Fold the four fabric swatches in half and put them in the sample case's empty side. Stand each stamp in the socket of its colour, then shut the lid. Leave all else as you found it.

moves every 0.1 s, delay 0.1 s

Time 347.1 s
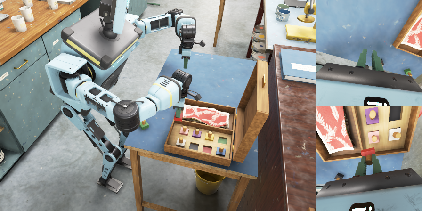C543 R527726468499600500480500402017e471675416 L540714556500600501485501401016e528672630

R523500474
R523500475499502500500
R523500476
R523500475500502499500
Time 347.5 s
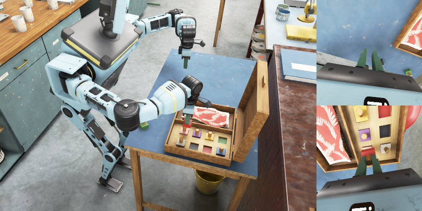C543 R537726457499600500477500403017e471675417 L540714556500600501485501401016e528672630

R523500475500502499500
R523500475500502500500
R523500475499502500500
R523500475499502499500
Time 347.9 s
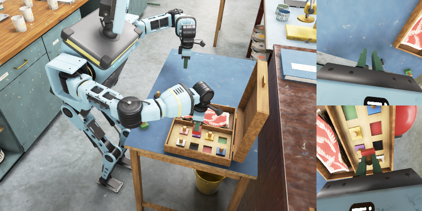C543 R547726446499600500475500403017e474674421 L540714556500600501485501401016e528672630

R523500475
R521505477500502499500
R518512481
R511518489
